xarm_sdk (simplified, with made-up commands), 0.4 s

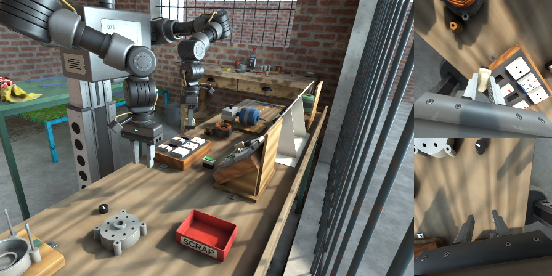R 514 -328 90, 0 0 -100, -99 -11 0, 40. L 449 36 99, 0 0 -100, 58 -82 0, 23. Base. Camera 978 -828 457, -42 82 -39, 88 48 6
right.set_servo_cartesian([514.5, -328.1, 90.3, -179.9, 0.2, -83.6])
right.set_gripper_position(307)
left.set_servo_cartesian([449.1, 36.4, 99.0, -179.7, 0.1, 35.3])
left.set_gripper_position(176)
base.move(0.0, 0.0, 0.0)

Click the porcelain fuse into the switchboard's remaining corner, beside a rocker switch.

right.set_servo_cartesian([509.5, -434.6, 77.3, -179.8, -0.3, -81.3])
left.set_servo_cartesian([457.5, -10.7, 86.9, -179.8, 0.1, 3.2])
left.set_gripper_position(98)
base.move(0.1, 0.0, 0.0)
